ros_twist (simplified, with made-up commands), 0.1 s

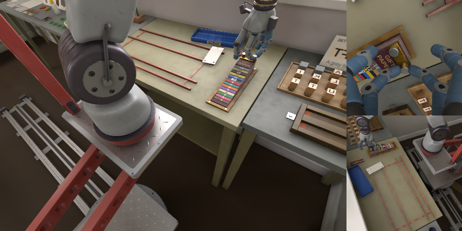R 755 -177 855, 1 0 -100, 91 -42 1, 83, tips 19 -49 147, 18 50 147, -18 14 144, -18 -13 145. Base. Camera 174 -321 1225, 43 44 -78, 60 -79 -11

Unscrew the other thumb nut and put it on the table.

twist: {linear: {x: -0.041, y: -0.001, z: -0.003}, angular: {x: -0.02, y: 0.01, z: 2.04}}
gripper: {position: 0.083}
thumb: {thumb_x: 0.000, thumb_y: 0.000, thumb_z: 0.000}
index: {index_x: 0.000, index_y: 0.000, index_z: 0.000}
middle: {middle_x: 0.000, middle_y: 0.000, middle_z: 0.000}
ring: {ring_x: 0.000, ring_y: 0.000, ring_z: 0.000}
cmd_vel: {linear: {x: 0.000, y: 0.000}, angular: {z: 0.00}}
